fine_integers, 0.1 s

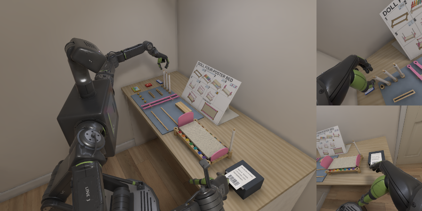R 448 -286 181, -25 71 -66, 97 18 -18, 96, tips 15 -12 123, 21 106 124, 4 106 125, -13 107 122, -28 104 102. L 411 710 202, 4 2 -100, -93 -38 -4, 26, tips 15 -26 124, 23 -67 126, 7 -68 126, -10 -41 66, -22 -39 60. Base. Camera 271 -718 839, 4 82 -57, 99 -10 -7
44768,-28554,18052,-15648,-17453,-5047,9600,1496,-1204,12306,2109,10564,12424,397,10633,12532,-1253,10668,12163,-2813,10436,10223,41086,71045,20200,-25754,17338,-287,2612,1522,-2638,12416,2339,-6732,12578,654,-6767,12553,-983,-4072,6555,-2163,-3930,5954,0,0,0

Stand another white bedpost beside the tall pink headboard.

44765,-28523,18062,-15637,-17442,-5052,9600,1492,-1200,12307,2113,10562,12425,393,10631,12533,-1256,10666,12164,-2815,10434,10224,41133,70857,20112,-25755,17340,-289,2614,1520,-2645,12416,2337,-6736,12576,652,-6770,12549,-983,-4070,6561,-2144,-3932,5963,4,-6,-1
